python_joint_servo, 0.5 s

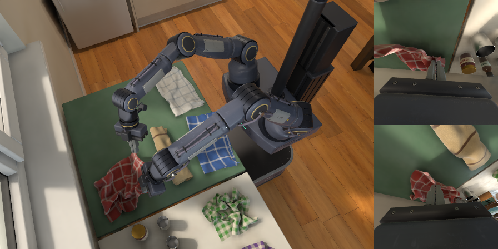R joints -10 64 28 37 -28 73 -17, 679 25 921, 18 37 -91, -69 70 15, 1. L joints -24 52 -40 60 20 50 -16, 702 182 909, 44 -8 -90, 11 99 -4, 3. Torso joints 405. Base. Camera 651 490 1867, -19 -44 -88, -90 44 -3
right.servo_j([-0.181, 1.114, 0.485, 0.642, -0.489, 1.268, -0.303])
right.gripper.move(0.001)
left.servo_j([-0.427, 0.901, -0.703, 1.049, 0.355, 0.871, -0.276])
left.gripper.move(0.003)
torso.move(0.405)
base.move(0.000, 0.000, 0.000)

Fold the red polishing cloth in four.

right.servo_j([-0.090, 0.967, 0.559, 0.755, -0.548, 1.291, -0.618])
right.gripper.move(0.000)
left.servo_j([-0.524, 0.802, -0.694, 1.118, 0.339, 0.861, -0.268])
left.gripper.move(0.000)
